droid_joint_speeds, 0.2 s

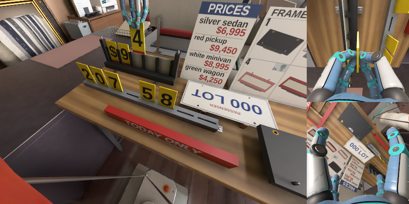R joints 133 86 -98 115 -51 98 144, 329 -300 496, 0 0 -100, 0 100 0, 126, tips 0 -73 123, 72 0 123, 0 72 123, -72 0 123. L joints 66 50 -55 86 -100 96 -88, 518 261 225, -1 0 -100, -70 -72 1, 3, tips 0 8 123, 8 0 123, 0 -9 123, -8 0 122. Torso joints 553. Base. Head 24 50. Camera 146 31 323, 59 26 -77, 41 -91 0

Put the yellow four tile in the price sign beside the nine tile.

[0.00, 0.01, 0.00, 0.00, 0.00, 0.00, -0.01, 0.00, 0.000, 0.000, 0.000, 0.000, 0.000, 0.000, 0.000, 0.000, 0.000, 0.000, 0.000, 0.000, 0.03, -0.02, -0.04, -0.60, -0.04, -0.12, -0.56, 1.00, 0.000, 0.000, 0.000, 0.000, 0.000, 0.000, 0.000, 0.000, 0.000, 0.000, 0.000, 0.000, 0.000, 0.000, 0.000, 0.00, 0.00, 0.00]
